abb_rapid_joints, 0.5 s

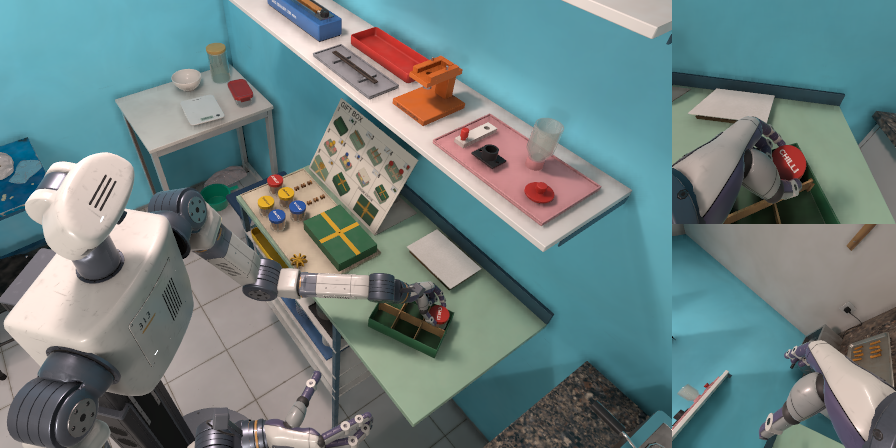R joints 9 16 -14 141 12 -49 98, 501 -82 428, 50 86 3, 86 -50 8, 96, tips 15 -12 123, 21 106 124, 4 106 125, -13 107 122, -28 104 102. L joints 21 12 2 76 -15 -50 88, 693 375 62, 62 -22 -75, -34 -94 0, 35, tips 15 -12 124, 15 -80 125, 6 -45 63, -10 -43 56, -22 -42 51. Torso joints 889. Camera 562 -422 1248, -14 66 -74, 98 22 1
T_ROB_R: MoveAbsJ [8.7,16.2,-14.2,141.1,11.8,-49.1,98.3], vmax, fine, tool0;
T_ROB_R: g_MoveTo 96.0;
T_ROB_R: Set_thumb [14.9,-12.0,123.1];
T_ROB_R: Set_index [21.1,105.6,124.2];
T_ROB_R: Set_middle [3.9,106.3,125.3];
T_ROB_R: Set_ring [-12.5,106.7,121.6];
T_ROB_R: Set_little [-28.1,104.4,102.2];
T_ROB_L: MoveAbsJ [21.0,12.0,1.5,76.1,-15.0,-50.0,87.7], vmax, fine, tool0;
T_ROB_L: g_MoveTo 34.8;
T_ROB_L: Set_thumb [15.3,-12.3,124.4];
T_ROB_L: Set_index [14.8,-79.6,125.2];
T_ROB_L: Set_middle [6.1,-44.6,62.7];
T_ROB_L: Set_ring [-10.4,-42.6,55.6];
T_ROB_L: Set_little [-22.0,-42.3,50.5];
Set_torso [888.8];

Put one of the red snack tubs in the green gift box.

T_ROB_L: MoveAbsJ [21.0,12.0,1.6,75.7,-15.2,-49.7,87.9], vmax, fine, tool0;
T_ROB_L: g_MoveTo 43.8;
T_ROB_L: Set_thumb [15.3,-5.9,124.5];
T_ROB_L: Set_index [14.7,-86.3,125.3];
T_ROB_L: Set_middle [6.1,-43.1,68.7];
T_ROB_L: Set_ring [-10.4,-42.1,58.6];
T_ROB_L: Set_little [-21.5,-39.8,54.0];
